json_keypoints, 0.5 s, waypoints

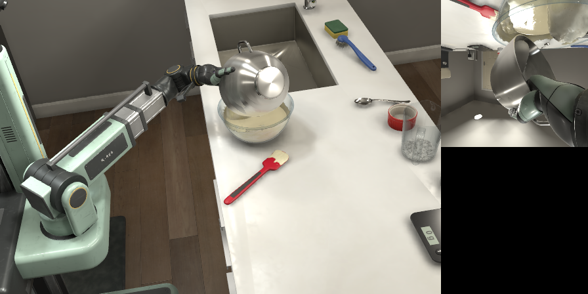R 583 241 281, 36 -61 70, 90 1 -44, 2, tips 16 44 123, 22 57 124, 4 63 124, -12 65 119. Camera 452 -1147 1150, 4 77 -64, 99 -12 -9
{"arm": {"points": [540.1, 314.8, 196.6, 573.2, 241.0, 285.9, 592.7, 241.3, 276.3], "thumb": [15.8, 43.5, 123.1], "index": [21.6, 57.0, 124.5], "middle": [3.8, 63.4, 124.5], "ring": [-12.0, 65.4, 119.0]}}

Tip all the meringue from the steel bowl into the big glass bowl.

{"arm": {"points": [539.7, 317.6, 194.2, 570.6, 247.7, 287.3, 588.8, 247.6, 279.0], "thumb": [18.2, 70.5, 108.2], "index": [19.9, 48.5, 121.1], "middle": [4.4, 47.7, 116.7], "ring": [-11.7, 59.6, 117.1]}}
